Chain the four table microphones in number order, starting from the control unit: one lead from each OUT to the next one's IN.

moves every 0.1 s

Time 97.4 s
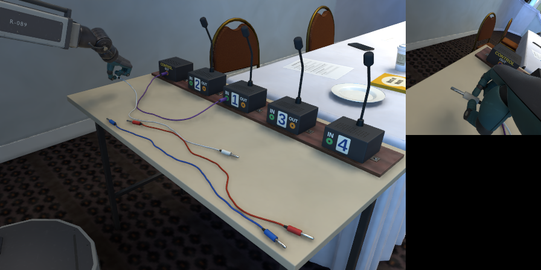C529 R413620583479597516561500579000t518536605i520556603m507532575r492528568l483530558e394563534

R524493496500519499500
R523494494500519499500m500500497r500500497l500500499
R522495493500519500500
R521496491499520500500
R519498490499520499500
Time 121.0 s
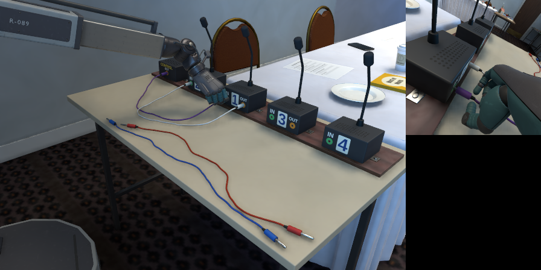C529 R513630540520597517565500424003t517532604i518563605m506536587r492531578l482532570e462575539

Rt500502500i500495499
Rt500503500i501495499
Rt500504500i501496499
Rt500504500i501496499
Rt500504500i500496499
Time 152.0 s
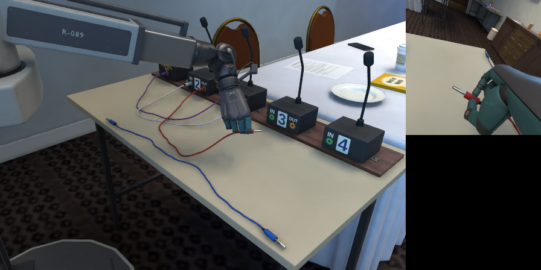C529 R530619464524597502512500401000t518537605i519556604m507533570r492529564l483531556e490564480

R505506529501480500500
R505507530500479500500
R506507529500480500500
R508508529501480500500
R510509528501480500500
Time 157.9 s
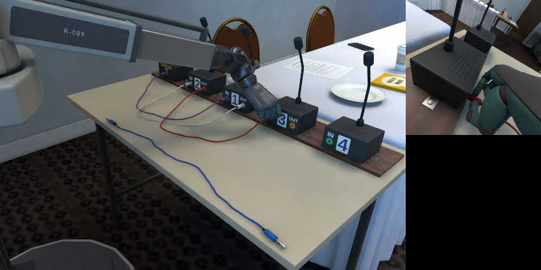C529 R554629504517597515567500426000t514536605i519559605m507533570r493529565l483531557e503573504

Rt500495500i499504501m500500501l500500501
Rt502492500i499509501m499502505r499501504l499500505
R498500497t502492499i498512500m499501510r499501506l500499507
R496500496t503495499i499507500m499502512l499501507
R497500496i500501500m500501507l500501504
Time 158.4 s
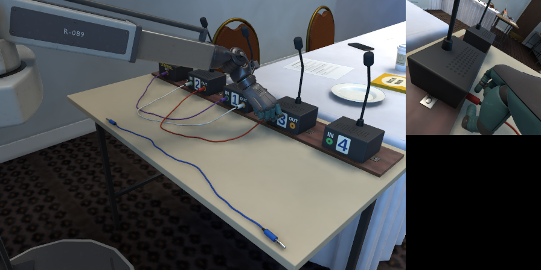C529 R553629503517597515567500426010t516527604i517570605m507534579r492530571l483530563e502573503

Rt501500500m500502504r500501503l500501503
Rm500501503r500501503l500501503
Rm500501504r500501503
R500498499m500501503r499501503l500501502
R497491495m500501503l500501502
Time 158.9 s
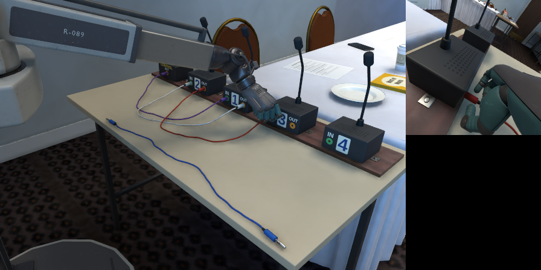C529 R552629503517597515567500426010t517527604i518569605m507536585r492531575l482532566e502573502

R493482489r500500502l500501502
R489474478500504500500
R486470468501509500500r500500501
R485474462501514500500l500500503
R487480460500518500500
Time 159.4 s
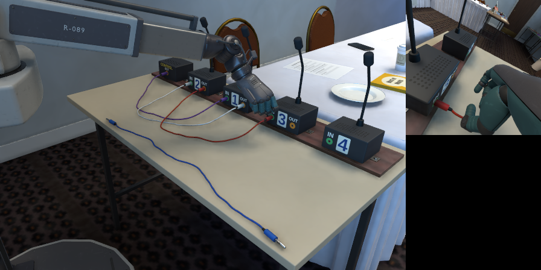C529 R546616491519597514559500419010t517527604i518569605m507536587r491532578l482533569e496562493

R488486459500520500500l500500501
R489489458500520500500l500500501
R490492458499520500500
R491494458499520500500
R491496457500520500500
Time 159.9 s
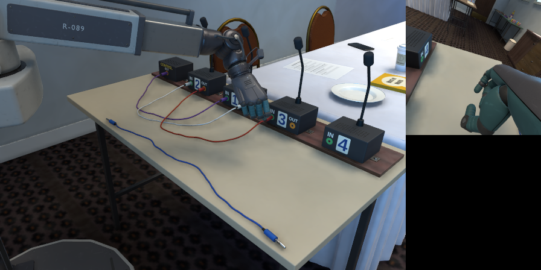C529 R540611469523597507527500404010t517527604i518569605m507536587r491532578l481532570e495557482

R491497457500520500500
R492499456499520500500
R492500456499520500500
R493501457500520500500
R493502457500520500500
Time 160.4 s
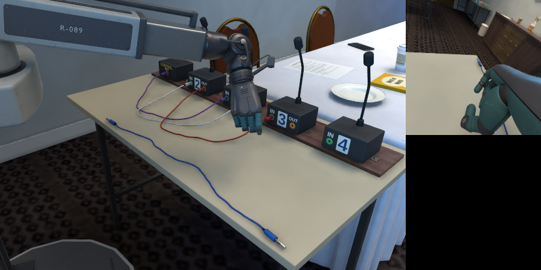C529 R535610446525597499492501400010t517527604i518569605m507536587r491532578l481532570e499556468

R493504457499520501500
R493504457499520501500
R494505457499520500500
R495506456499520500500
R495507457499520500500
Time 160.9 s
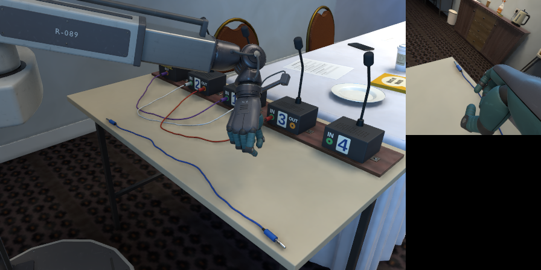C529 R531612423523597489457500410010t517527604i518569605m507536587r491532578l481532570e505558452

R495508457500519500500
R496509458500519500500
R496511458499519500500
R497515457499517500500
R498518457499513500500
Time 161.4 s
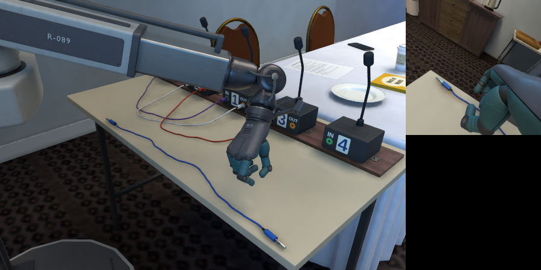C529 R529617400518597482429500429010t517527604i518569605m507536587r491532578l481532570e513563432

R501519465500508500500
R503517477
R502511489
hold
R500500500499500500500
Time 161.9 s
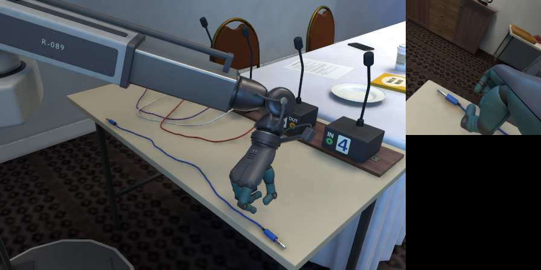C529 R529624389517597481424500435010t517527604i518569605m507536587r491532578l481532570e516569422

hold
R502501499
R507507492500502500500
R511515486500505500500
R512523484500507500500
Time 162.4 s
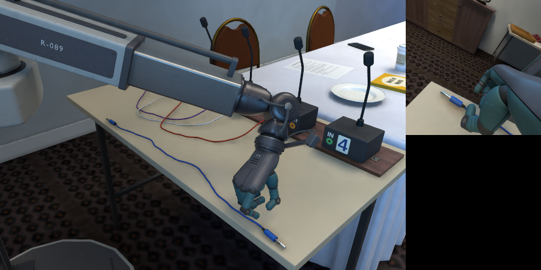C529 R531627386516597480422500437010t517527604i518569605m507536587r491532578l481532570e519572419

R510526487500507500500t501502500i500498500
R506524492500505500500t501505500i501495499
R503519496
R501511499i501495499
Ri501495499
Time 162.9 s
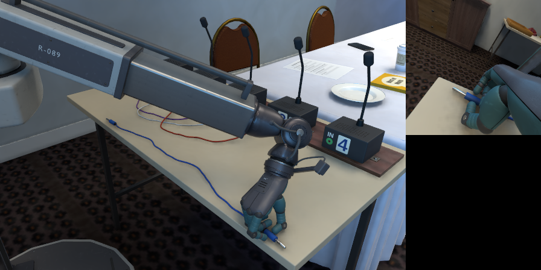C529 R534638382515597479418500443003t518532604i519564605m507536587r491532578l481532570e525582415

Rt500501500i500495499
Rt500502500i500496499
Rt499503500i500496499
Rt500504500i501496499
Rt500503498m500500499l501500500
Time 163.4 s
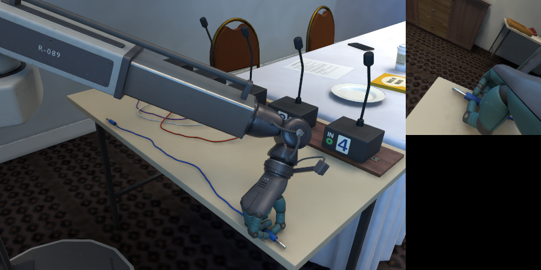C529 R534638382515597479418500443000t517534605i519558604m507536587r491532578l481532570e524581415

Rt501510494i502491495m500499496r500499496l501499497
R501498501t502516489i503486489m500498496l502499496
R501488502t502517489i503484488m500498496r500499496
R502476504500499500500t502519488i503483488m500498496r500499496l502500496
R505467511500493500500i503484490m500498496r500499496l502500496
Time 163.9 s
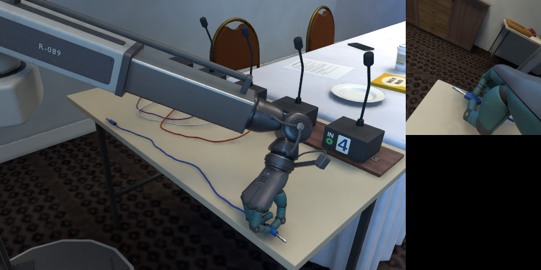C529 R534633383515597479418500443000t518536604i520556602m507534582r491531574l483531566e524577416

R509464519500487500500t502519487m500499496r500499496
R510470524500483500500i503484488m500499496r500499496l501499496
R511478525500481500500m500499496r500499496l500499496
R512486526500480501500m500499496r500499496
R514490528500480501500m500499496r500499496l500500498
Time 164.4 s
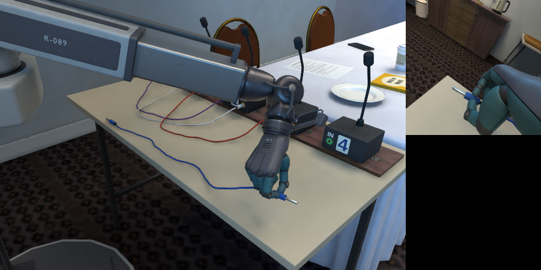C529 R539619395520597484438500421000t518536605i520556603m507532576r492529569l483530559e520565428

R515493528500481500500t502519486m500499496r500500496l500501498
R515495528500481500500
R515497529500480500500i503484488m500500497r500500496
R515499529501480500500
R515501529501480500500
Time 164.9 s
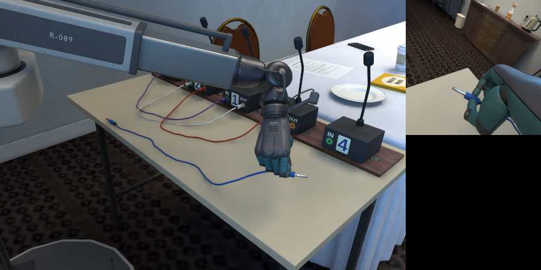C529 R547617410523597492470500405000t518536605i520556603m507532571r492529565l483531557e517563441

R516502528500480500500
R516503528500480500500
R516504527500481500500
R517505527501480500500
R518506527501480500500
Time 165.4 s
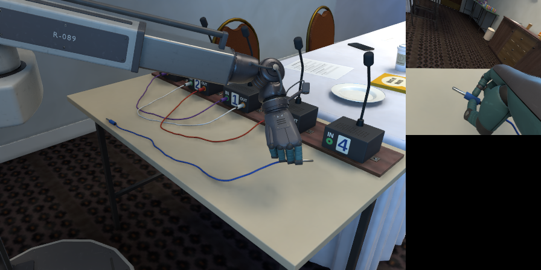C529 R556619425524597501505499400000t518536605i520556603m507532570r492528565l483531556e515564450

R518506527501480500500
R518507527500480499500t503519485i503484489m500501499
R519507525500480499500
R519508525500480500500
R519509524501481500500
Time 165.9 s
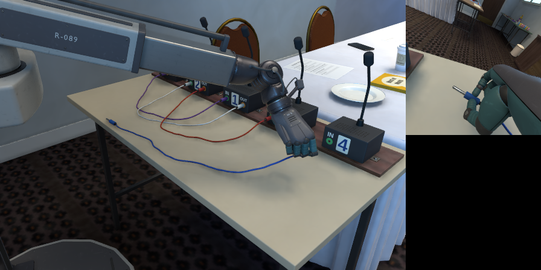C529 R565622439522597509540499409000t519537605i520556603m507533570r492528565l483531556e516567455

R520510525501481500500
R524511526500481500500
R526513528500483500500
R524512524500490500500
R520510518
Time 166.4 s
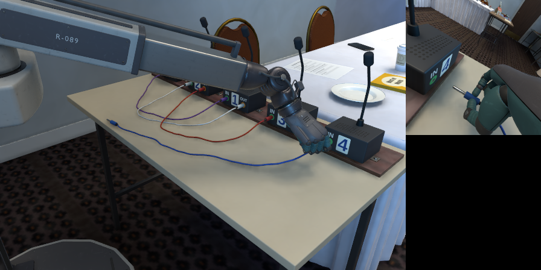C529 R577628452517597514565500424000t519537605i520556603m507533570r492528565l483531556e524573460

R512506510
hold
hold
R500499500501500500500
hold
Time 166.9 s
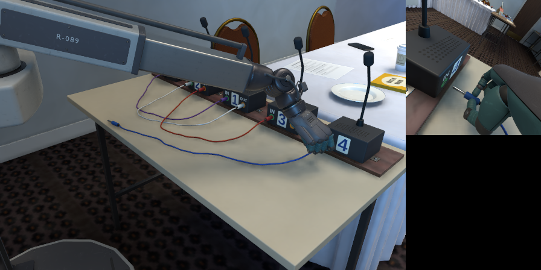C529 R579630455518597515565500424000t519537605i520556603m507533570r492528565l483531556e527574462

hold
hold
R502500500500498500500
R503500502500497500500
R504499503500497500500
R504499503500497500500
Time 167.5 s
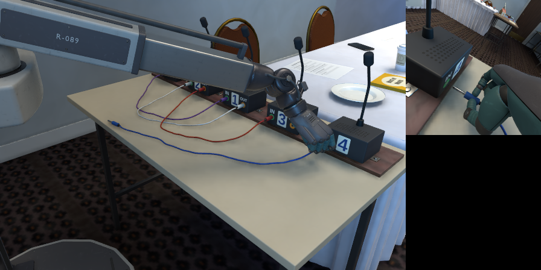C529 R580630456517597516568500426000t519537605i520556603m507533570r492528565l483531556e527574462

R504499503
R504499503500498500500
R503500503
R503500502
R503500502
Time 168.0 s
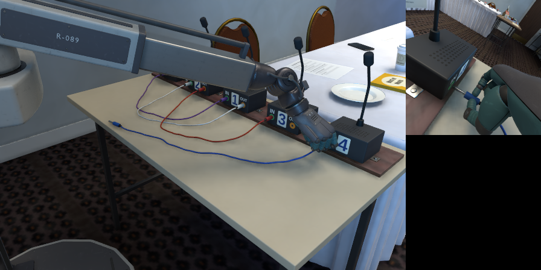C529 R582629457517597516570500428000t519537605i520556603m507533570r492528565l483531556e529574463

R503500502
R503500503t502519484
R504500503
R504500502
R503500502
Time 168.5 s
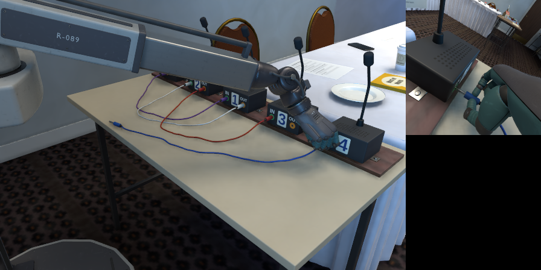C529 R584629459517597516570500428000t519537605i520556604m507533570r492528565l483531556e530574464

R503500502
R503500502
hold
hold
R502500502t502520483
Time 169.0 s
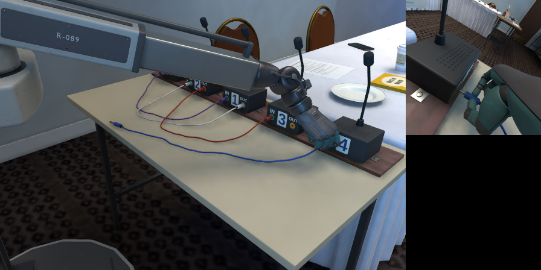C529 R584629459517597516570500428000t519537605i520556604m507533570r492528565l483531556e531574465

R504500503
R506500505
R506500506
R507500506
R506500506
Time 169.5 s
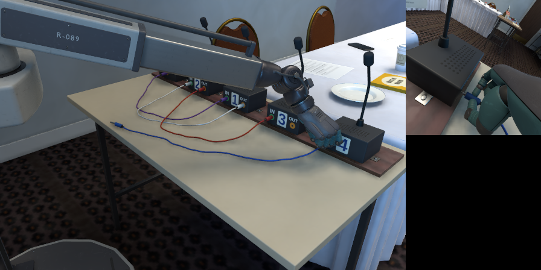C529 R586629461517597516569500428000t517537605i519556604m507533570r492528565l483531556e533574466

R507500507
R508500508
R510500509t504519485i504482485
R511500510
R511500510
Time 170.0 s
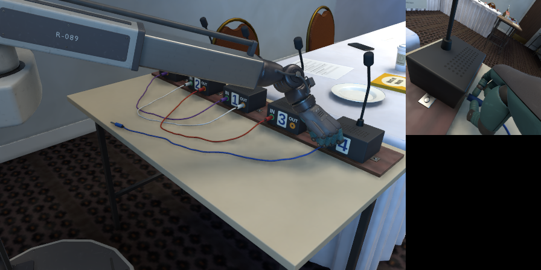C529 R588629462517597516569500428000t513537605i519557604m507533570r492528565l483531556e535574467

R511501510
R510501509
hold
hold
R503500503t504511493i502490493r500500499
R501500501t499500500i500499500r500500499
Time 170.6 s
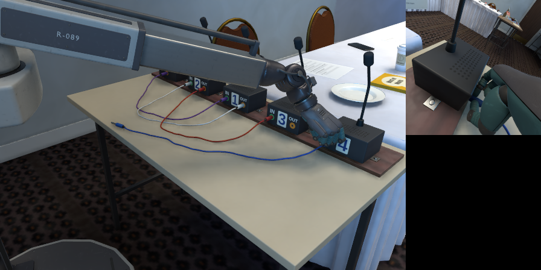C529 R589629464517597516569500428000t513537605i519557604m507533570r492528565l483531556e536574469

R500500500t500499500i500501500r499500500
R499501500r499500500
Rt501499500i500501500r500500499
R500501500t501498500r500500499
R500501499t500495500i499505501m500500501r501500500l500500501
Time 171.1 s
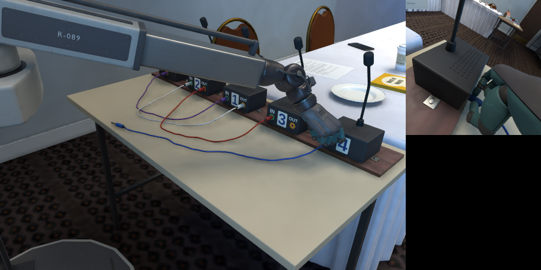C529 R589629464517597516570500428000t513535605i519559604m507533570r492528565l483531557e535574468

R499501499t501491499i498509501m500501508r500500503l500500502
R497501497t503492499i498512501m500502509r500502509l500500505
R496500496t504496499i499506500m500502512l500500510
R497500496i500501500r499502508l499501507
Rm499502507r499501505l499501508
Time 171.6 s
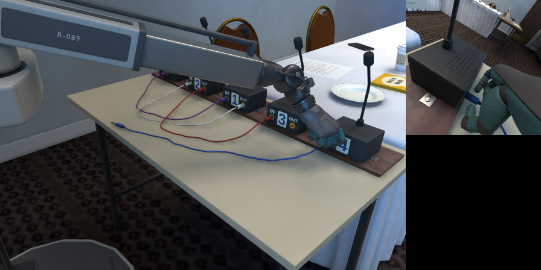C529 R587629462517597516570500428010t517527604i517570605m507534582r492530574l482531565e534574467

R500500500m499501503l500501502
Rm500501503r500501502l500501504
R499498500m500501502
R494491499l500500502
R487483500l500500501
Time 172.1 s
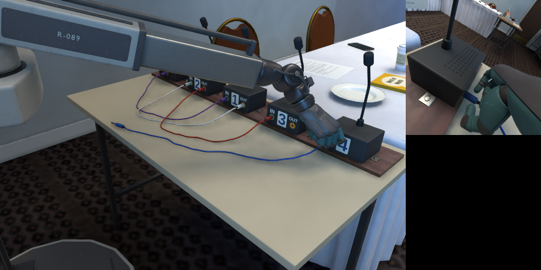C529 R586628462517597516570500428010t517527604i518569606m506536586r491532578l482532570e533572467

R474477505500499500500l500500501
R462475512500497500500
R454479519500494500500
R452485523500492500500
R451489526500490500500
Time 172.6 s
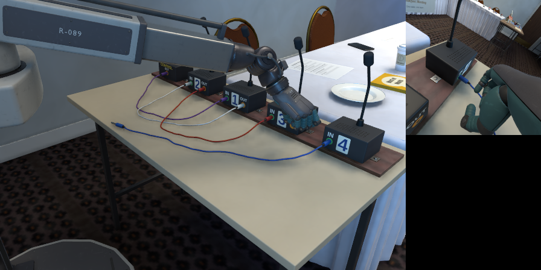C529 R567617469516597517575499434010t517527604i518568606m506536587r491532578l482532570e513563471

R452491527500488501500
R452493528501487501500
R453495529501486500500
R453496531501486500500
R453497533500486501500
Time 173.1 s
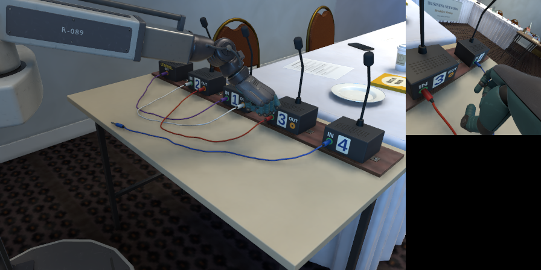C529 R541613485512597521588499452010t517527604i518568606m506536587r491532578l482532570e487559476

R455498533500486501500
R456498534501486501500
R458499536501486501500
R459500538501486501500
R460501540501485501500
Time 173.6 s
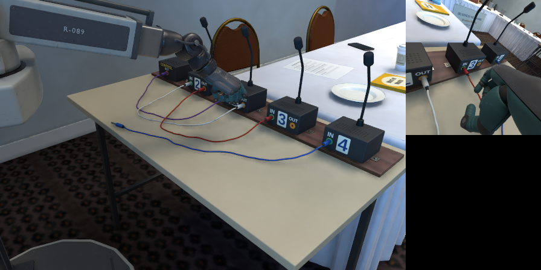C529 R518612503506597523597499475010t517527604i518568606m506536587r491532578l482532570e466557484

R461501542501485500500
R463501543501486500500
R465502543501487501500
R466502544501487501500
R465502545501486501500
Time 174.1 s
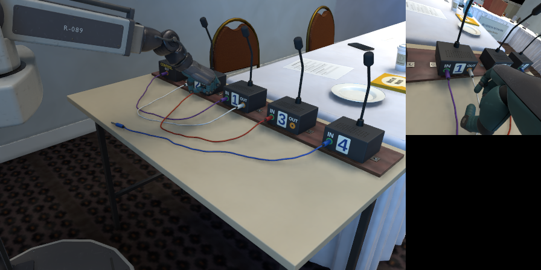C529 R498613525501597524600499500010t517527604i518568606m506536587r491532578l482532570e452557495

R463502544501487501500
R462503543501488501500
R461503541501488501500
R460504539501487501500
R457504537501487501500
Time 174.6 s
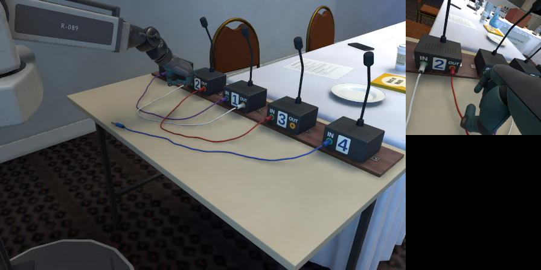C529 R477614547495597524598499522010t517527604i518568606m506536587r491532578l482532570e439558507

R455504535501488501500
R454503533500488501500
R454504531500488501500
R452504529501488501500
R451505527501488501500
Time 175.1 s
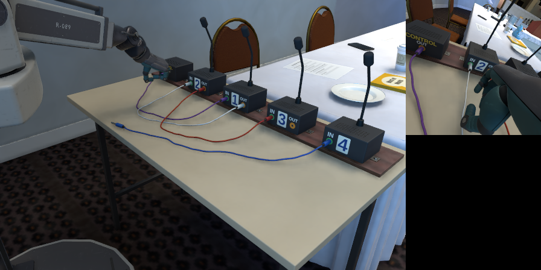C529 R452616564490597522591499542010t517527604i518568606m506536587r491532578l482532570e423560517

R450505525501488501500
R449505523501488501500
R448505521501487501500
R447506519500487501500
R446507516500487501500
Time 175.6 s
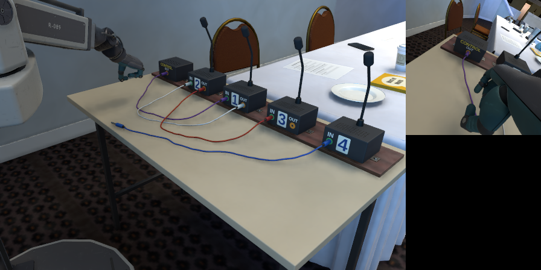C529 R425618575486597520579499561010t517527604i518568606m506536587r491532578l482532570e406562523

R446508515500488501500
R448508514501491501500
R451509514501494501500
R461510509500497502500
R473510505
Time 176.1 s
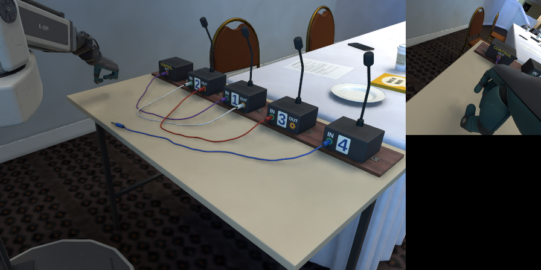C529 R399623581483597518570499571010t517527604i518568606m506536587r491532578l482532570e389566527

R486506502500499501500
hold
hold
hold
hold
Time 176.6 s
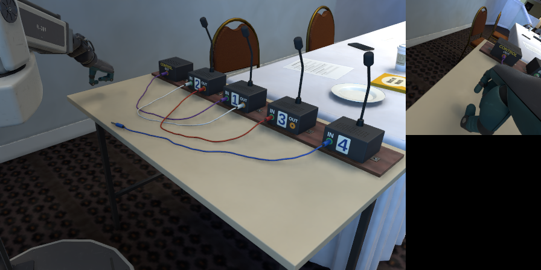C529 R395624582482597518570500572010t517527604i518568606m506536587r491532578l482532570e386567528

hold
R502499499
hold
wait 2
B500498500
B501490500
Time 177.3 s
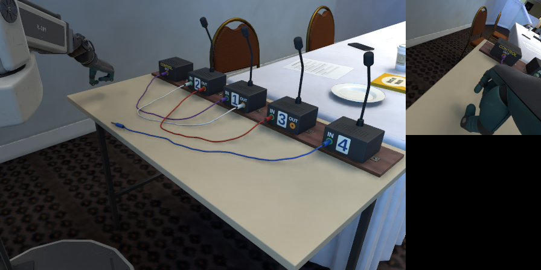C529 R395624582482597518570500572010t517527604i518568606m506536587r491532578l482532570e386567527

B502480500
B503469500
B503458500
B504449500
B505443499
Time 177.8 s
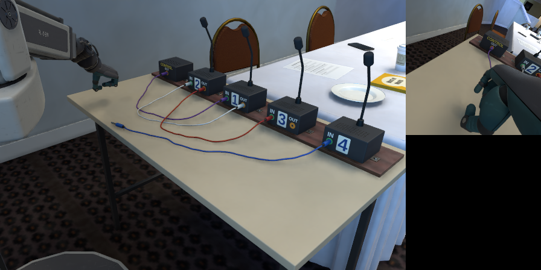C529 R404624563482597518570500572010t517527604i518568606m506536587r491532578l482532570e394567511

B505437499
B505433500
B506431500
B506430500
B506430499
